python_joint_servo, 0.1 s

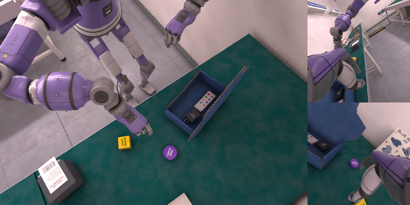R joints 117 67 -104 117 53 -55 58, 518 -251 124, -1 0 -100, 100 8 -1, 52, tips 15 1 124, 15 92 125, 7 44 74, -10 40 66. L joints 97 64 -77 127 111 -47 -40, 369 70 179, 0 -26 -97, -1 97 -26, 10, tips 15 -29 124, 15 -65 125, 7 -43 74, -10 -40 66. Torso joints 424. Base. Camera 745 -299 830, -34 19 -92, 69 72 -10
right.servo_j([2.042, 1.173, -1.808, 2.034, 0.922, -0.963, 1.020])
right.gripper.move(0.052)
right.move_thumb(0.015, 0.001, 0.124)
right.move_index(0.015, 0.092, 0.125)
right.move_middle(0.007, 0.044, 0.074)
right.move_ring(-0.010, 0.040, 0.066)
left.servo_j([1.698, 1.120, -1.350, 2.213, 1.936, -0.819, -0.697])
left.gripper.move(0.010)
left.move_thumb(0.015, -0.029, 0.124)
left.move_index(0.015, -0.065, 0.125)
left.move_middle(0.007, -0.043, 0.074)
left.move_ring(-0.010, -0.040, 0.066)
torso.move(0.424)
base.move(0.000, 0.000, 0.000)

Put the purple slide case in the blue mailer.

right.servo_j([2.039, 1.159, -1.807, 2.005, 0.938, -0.944, 0.990])
left.move_index(0.015, -0.064, 0.125)
left.move_middle(0.007, -0.044, 0.073)
left.move_ring(-0.010, -0.040, 0.065)
